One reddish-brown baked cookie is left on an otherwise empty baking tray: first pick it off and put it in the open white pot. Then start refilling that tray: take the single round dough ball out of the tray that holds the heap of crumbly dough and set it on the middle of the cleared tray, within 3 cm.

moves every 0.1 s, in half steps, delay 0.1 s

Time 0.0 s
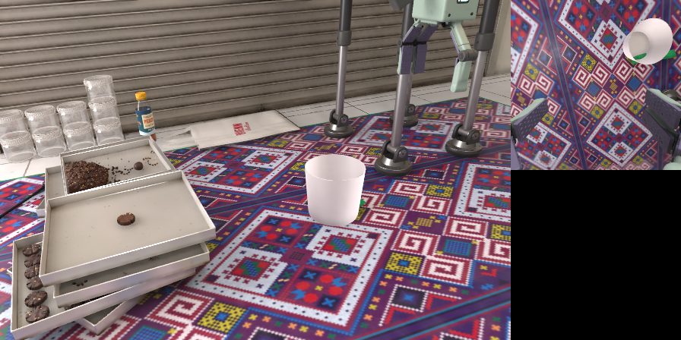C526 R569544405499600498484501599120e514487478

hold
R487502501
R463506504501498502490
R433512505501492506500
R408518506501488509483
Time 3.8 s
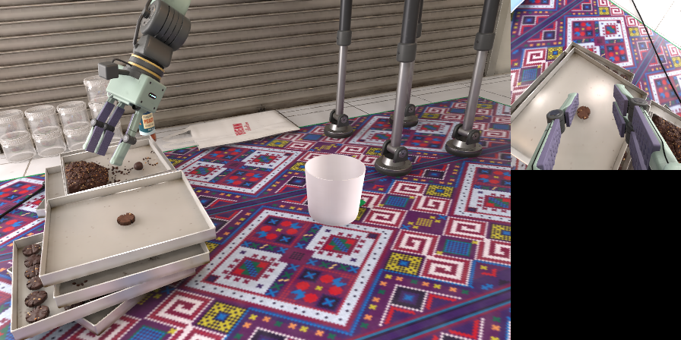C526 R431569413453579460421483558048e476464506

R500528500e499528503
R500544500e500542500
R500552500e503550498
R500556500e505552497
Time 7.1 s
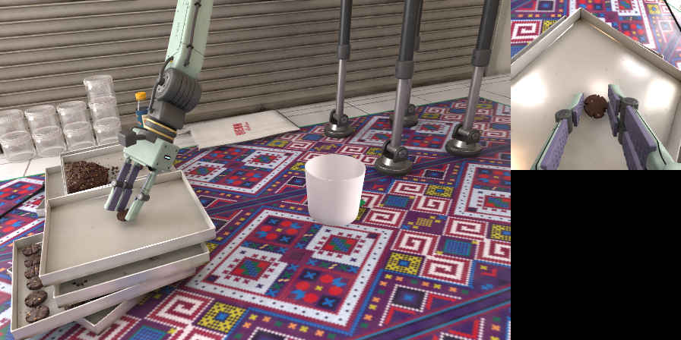C526 R433598412454579459420483557033e481490501

R515448505
R516462504
R511480503
hold
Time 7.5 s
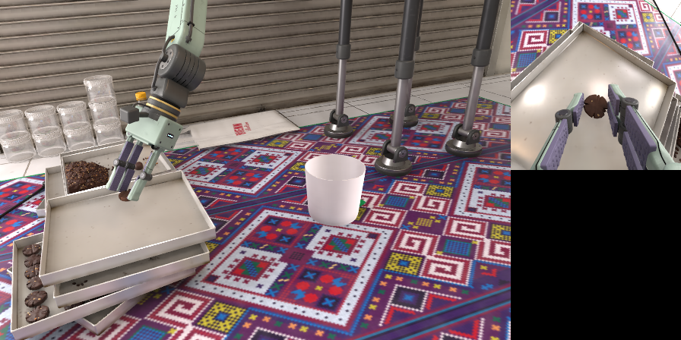C526 R437588413454579459420483557033e475484509

hold
hold
R521490504500498500500
R544482511500494500500
R570476519500488500500
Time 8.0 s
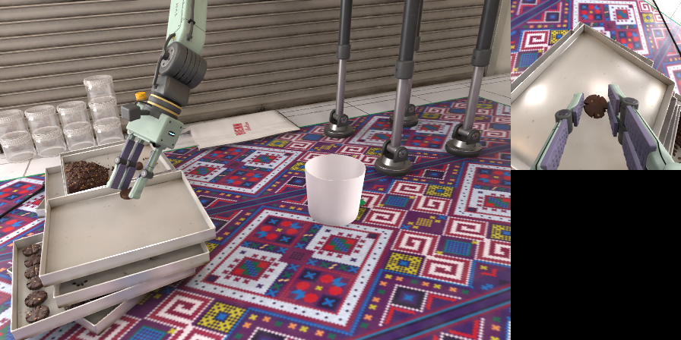C526 R440586414455579459419483556033e474483512

R586474523500482500500
R601476526500478500500
R604482526500476500500
R604490526500476500500
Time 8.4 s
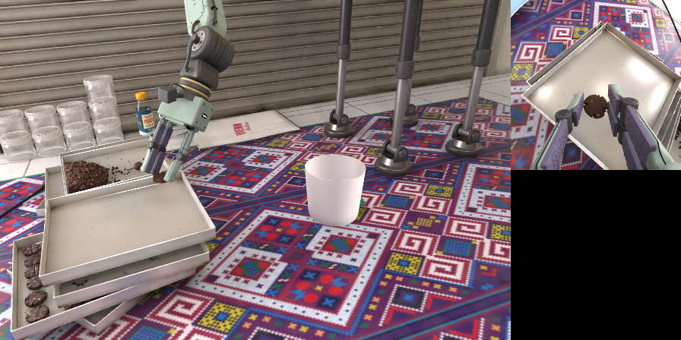C526 R458581419460579453412483545033e473481523

R604494526500474500500e505502536
R609498526501474497500e504502530
R604500526504474495500e500498516
R601500526512476493500
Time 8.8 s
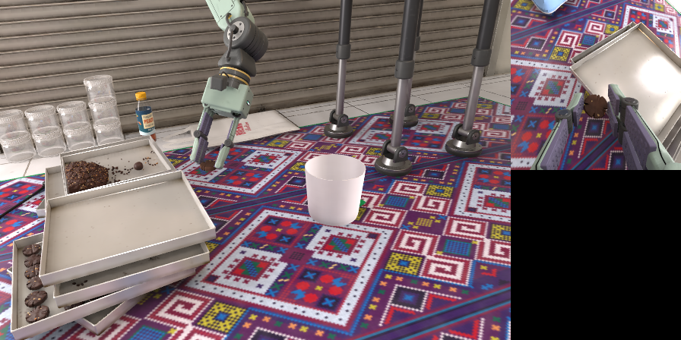C526 R480580425470579447406483528033e474481529

R600500527522476489500
R597500526528476488500
R592500525529478490500e479466433
R590500526529480490500e488476433
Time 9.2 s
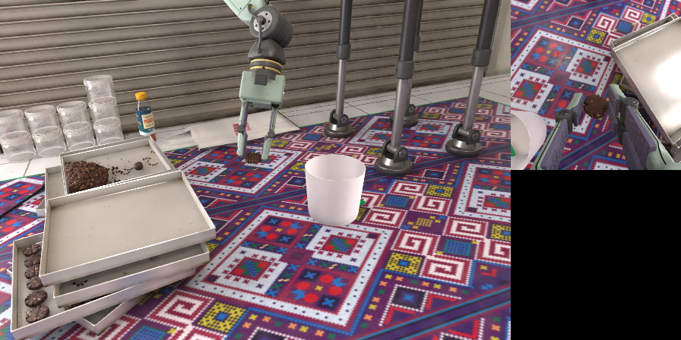C526 R498580430483587454402486512033e470476523

R593502526530478492500e493480425
R593504526531478493500e500486418
R595506527533482492500
R597508526533488492500
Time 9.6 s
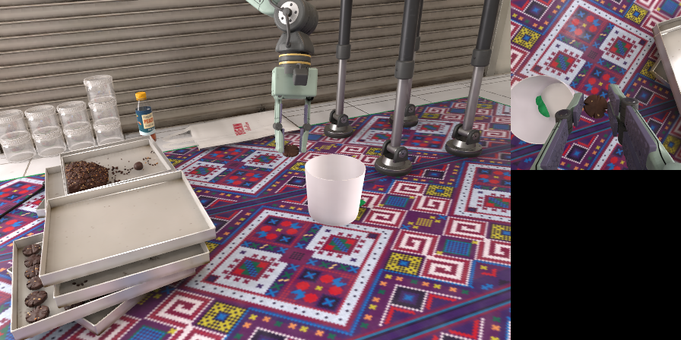C526 R520580436494596474401492492033e469472504

R594514525531492493500
R576518522523496496500
R550518514512500497500
R526510508
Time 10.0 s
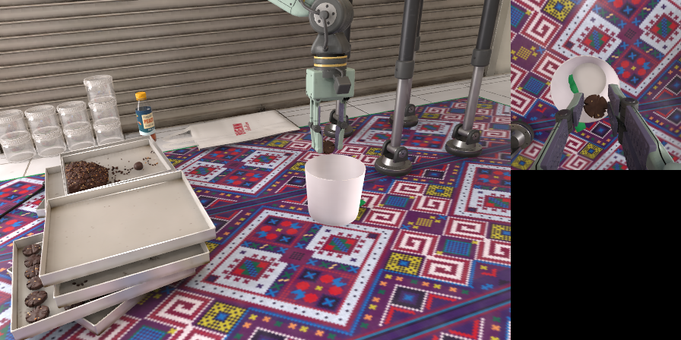C526 R537583441499600492401498486033e475477492

R511504503
hold
hold
hold
hold
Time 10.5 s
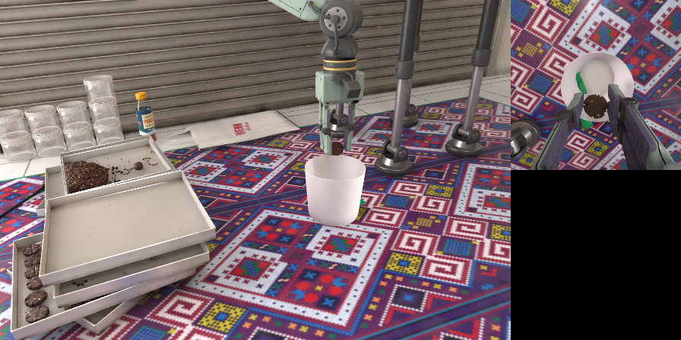C526 R540584442499600493401498487033e476478491

R497500499
hold
R497498499
hold
hold
